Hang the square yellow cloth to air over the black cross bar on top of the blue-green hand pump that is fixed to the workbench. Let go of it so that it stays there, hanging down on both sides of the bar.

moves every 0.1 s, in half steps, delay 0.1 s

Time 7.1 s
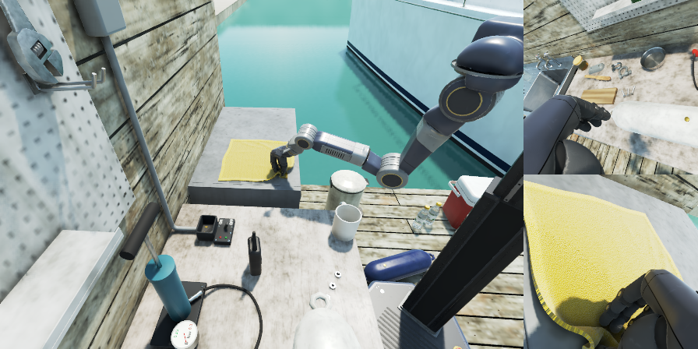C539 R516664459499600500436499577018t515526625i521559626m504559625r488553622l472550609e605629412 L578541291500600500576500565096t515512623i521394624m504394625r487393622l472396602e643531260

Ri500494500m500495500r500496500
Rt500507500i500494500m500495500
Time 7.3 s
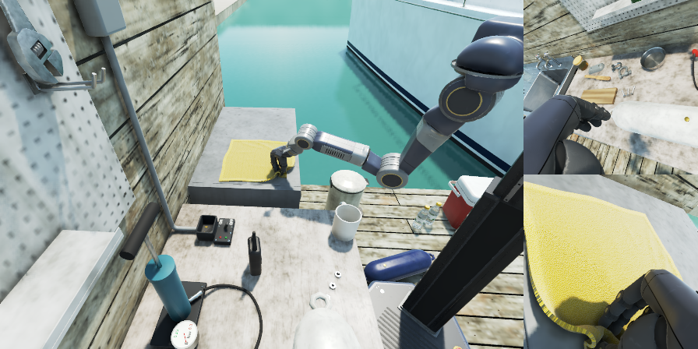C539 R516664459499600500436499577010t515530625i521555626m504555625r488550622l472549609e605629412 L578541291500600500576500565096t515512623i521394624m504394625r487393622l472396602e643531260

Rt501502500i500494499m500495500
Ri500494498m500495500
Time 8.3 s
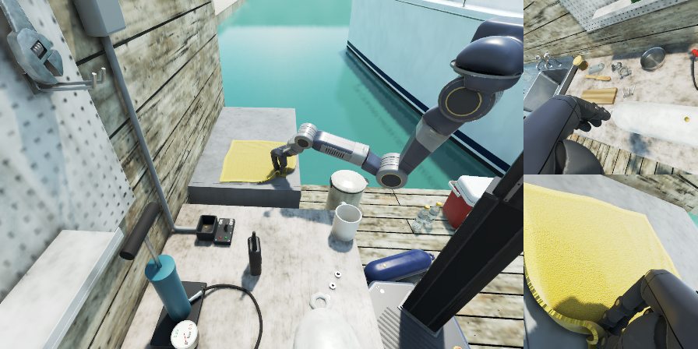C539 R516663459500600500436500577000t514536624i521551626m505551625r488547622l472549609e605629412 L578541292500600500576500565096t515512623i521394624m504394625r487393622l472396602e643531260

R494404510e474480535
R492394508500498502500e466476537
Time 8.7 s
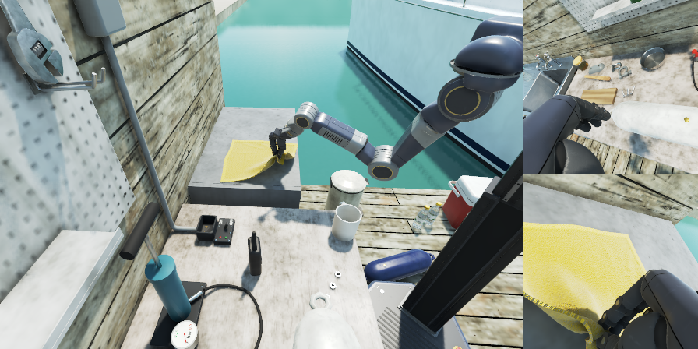C539 R514642461499600500435499576000t514536624i521551626m505551625r488547622l472549609e600625419 L578541292500600500576500565096t515512623i521394624m504394625r487393622l472396602e643531260

R472394486504486507500e461470532
R468398477505482511500e464470528
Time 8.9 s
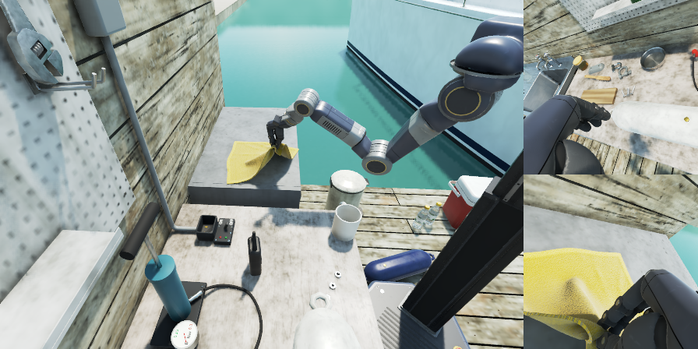C539 R511631461497600502432496573000t514536624i521551626m505551625r488547622l472549609e596622423 L578541292500600500576500565096t515512623i521394624m504394625r487393622l472396602e643531260

R466400471507478513500e465472523
R465402467508476515500e466472521
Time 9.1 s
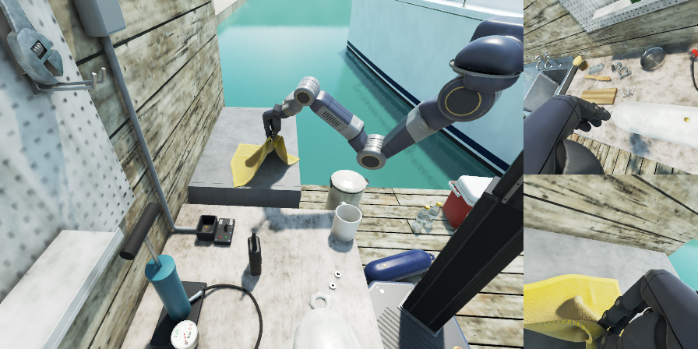C539 R507620458492600504427492568000t515537624i521551626m505551625r488547622l472549609e592619426 L578541292500600500576500565096t515512623i521394624m504394625r487393622l472396602e643531260

R465404465506476517500e466468519
R463404466508476517500e465466517
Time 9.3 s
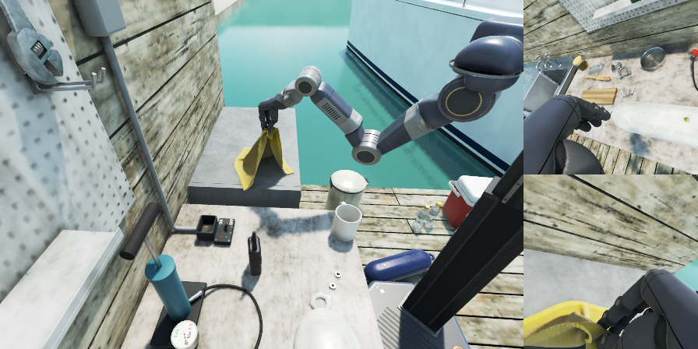C539 R502609454486599506422485561000t515537624i522551626m505551625r488547622l472549609e588616428 L578541292500600500576500565096t515512623i521394624m504394625r487393622l472396602e643531260

R463406466508474517500e463464517
R462406464508474517500e461460518
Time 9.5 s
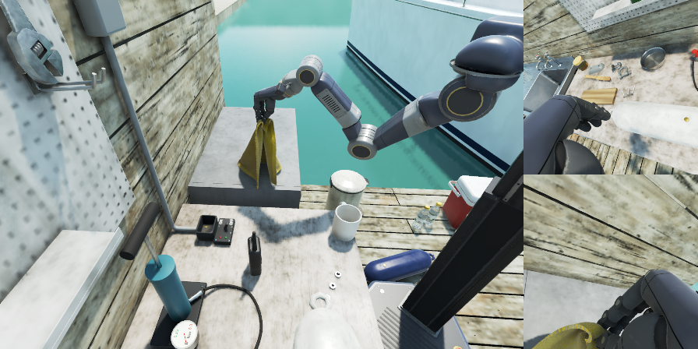C539 R496596449478597507417477550000t515537624i522551626m505551625r488547622l472549609e582610431 L578541292500600500576500565096t515512623i521394624m504394625r487393622l472396602e643531260

R463406466508474517500
R463404466508474517500
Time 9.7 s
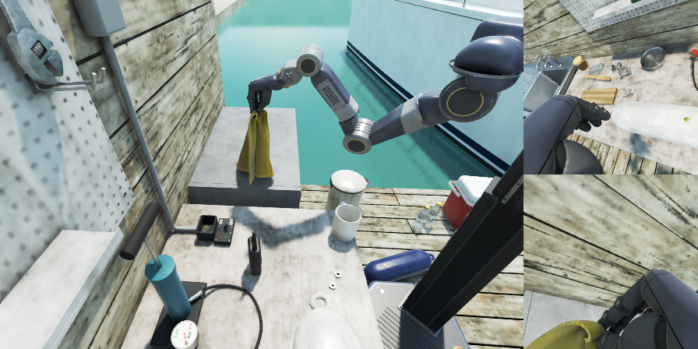C539 R493589447473596508414472543000t515537624i522551626m505551625r488547622l472549609e580608432 L578541292500600500576500565096t515512623i521394624m504394625r487393622l472396602e643531260

R465404465506474517500
R465406465506476517500
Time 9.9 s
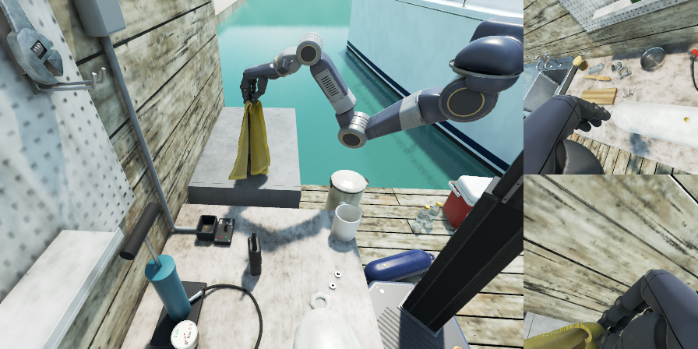C539 R488578443467594508412466534000t515537624i522552626m505550625r488547622l472549609e576603433 L578541292500600500576500565096t515512623i521394624m504394625r487393622l472396602e643531260

R463406468508476517500
R465410467508476517500e469446508
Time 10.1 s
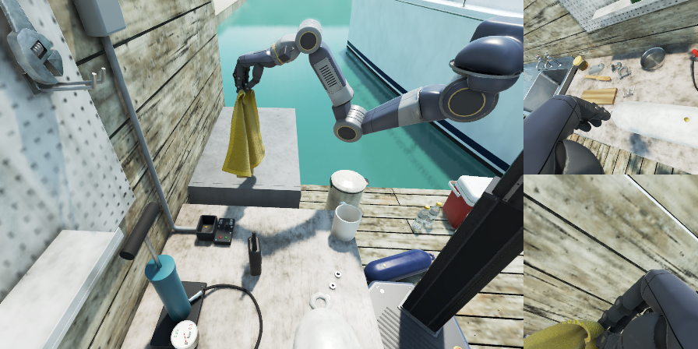C539 R483568439460592507412460525000t516537624i522552626m505550625r488547622l472549609e571597434 L578541292500600500576500565096t515512623i521394624m504394625r487393622l472396602e643531260

R468416471508478515500
R478436477505484511500
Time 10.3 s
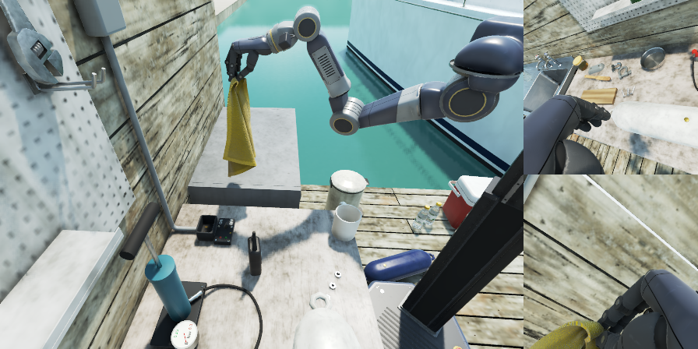C539 R478556435454588506413453513000t516537624i522552626m505550625r488547622l472549609e566588435 L578541292500600500576500565096t515512623i521394624m504394625r487393622l472396602e643531260

R486456485502490508500
R494478493501494504500i495467481
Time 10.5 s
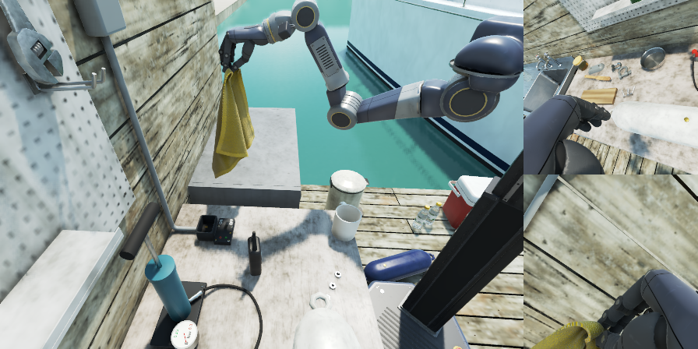C539 R476552433452587505413451510000t516538624i522552626m505550625r488547622l472549609e565586435 L578541292500600500576500565096t515512623i521394624m504394625r487393622l472396602e643531260

R501492498500498502500
hold
